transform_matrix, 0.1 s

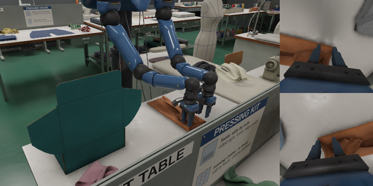R 625 -70 53, 1 0 -100, -99 15 -1, 38. L 626 74 53, 0 0 -100, 100 6 0, 39. Base. Camera 1221 -876 724, -70 55 -46, 61 79 3
right matrix: -0.150 -0.989 0.007 0.625 -0.989 0.150 0.003 -0.070 -0.004 -0.007 -1.000 0.053; gripper: 0.038
left matrix: -0.056 0.998 0.000 0.626 0.998 0.056 -0.002 0.074 -0.002 0.000 -1.000 0.053; gripper: 0.039
base: 0.000 0.000 0.000

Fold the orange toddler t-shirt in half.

right matrix: -0.039 -0.998 -0.040 0.639 -0.999 0.039 0.004 -0.068 -0.002 0.040 -0.999 0.041
left matrix: -0.008 0.999 -0.045 0.640 1.000 0.008 0.000 0.064 0.001 -0.045 -0.999 0.041
